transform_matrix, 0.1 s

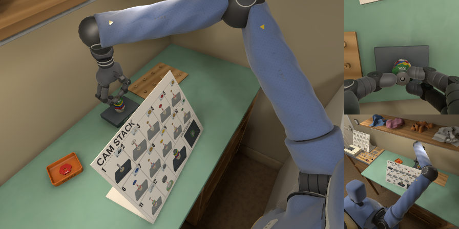R 868 -116 97, 0 0 -100, 4 100 0, 16, tips 0 -20 158, 15 18 160, -15 18 160. Base. Camera 245 228 738, 44 -49 -75, -77 -64 -3
matrix: -0.999 0.042 0.001 0.868 0.042 0.999 0.001 -0.116 -0.001 0.001 -1.000 0.097; gripper: 0.016; thumb: 0.000 -0.020 0.158; index: 0.015 0.018 0.160; middle: -0.015 0.018 0.160
base: 0.000 0.000 0.000

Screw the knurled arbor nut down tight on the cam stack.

matrix: -0.940 0.341 0.000 0.867 0.341 0.940 0.001 -0.116 0.000 0.001 -1.000 0.097; gripper: 0.001; thumb: 0.000 -0.005 0.149; index: 0.015 0.003 0.152; middle: -0.015 0.003 0.152
